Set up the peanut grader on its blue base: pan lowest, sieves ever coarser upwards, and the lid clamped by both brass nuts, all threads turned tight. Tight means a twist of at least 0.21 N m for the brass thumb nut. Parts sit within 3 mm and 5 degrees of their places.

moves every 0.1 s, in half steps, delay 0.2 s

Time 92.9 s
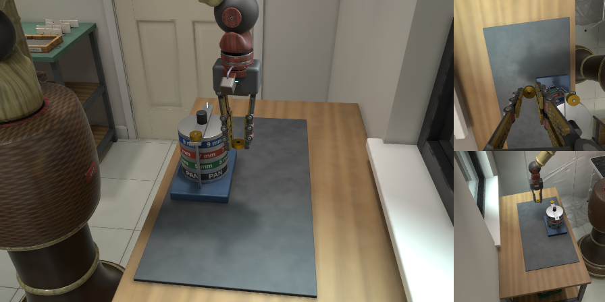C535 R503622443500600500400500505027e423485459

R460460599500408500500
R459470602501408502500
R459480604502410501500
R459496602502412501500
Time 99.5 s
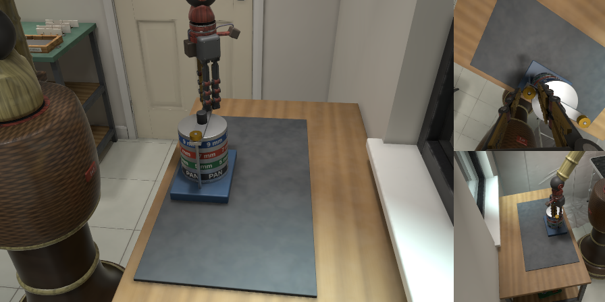C535 R486626490500600500542500409040e413481479

hold
hold
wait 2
R498496499500452500500
R496496499500402500500
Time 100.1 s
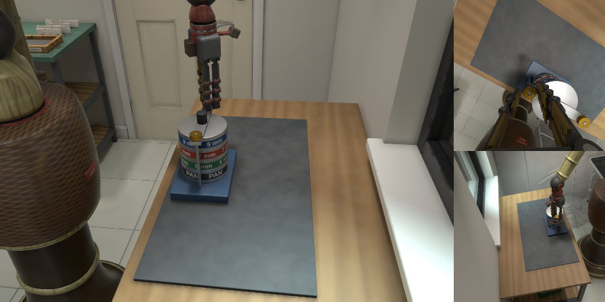C535 R486626490500600500542500409040e413481479

R496496499500376500500
R497496497500376500500
R497496497500376500500
R497496497500374500500
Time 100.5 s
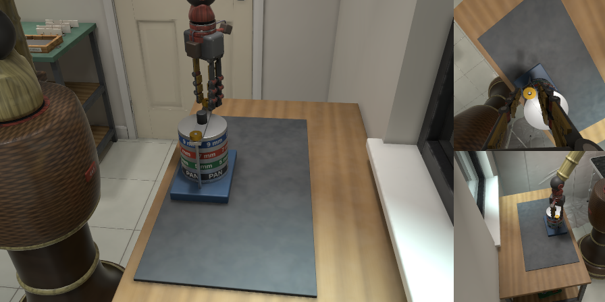C535 R486626490500600500588500453040e413481479

R498496499500374500500
R499496498500376500500
R499498498500376500500
R497498497500374500500
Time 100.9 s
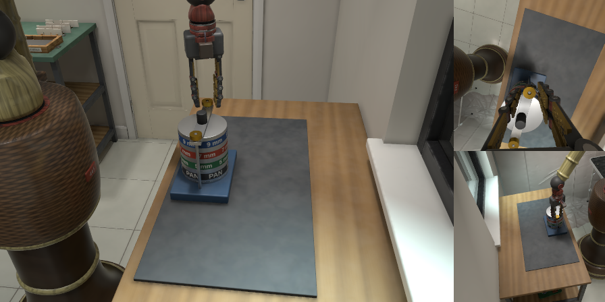C535 R486626490500600500592500539040e413481479

R497496497500374500500
R498496499500376500500
R498496499500376500500
R498498499500376500500
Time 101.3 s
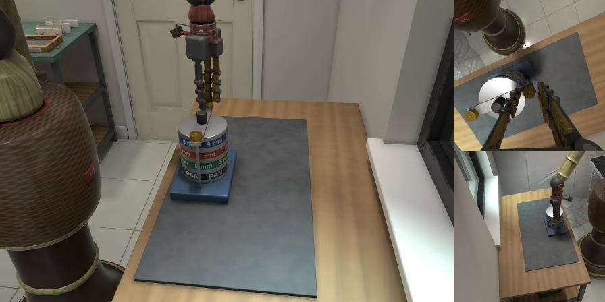C535 R486626490500600500529500596040e413481479

R499496498500376500500
R499496498500374500500
R498496499500374500500
R498498499500376500500
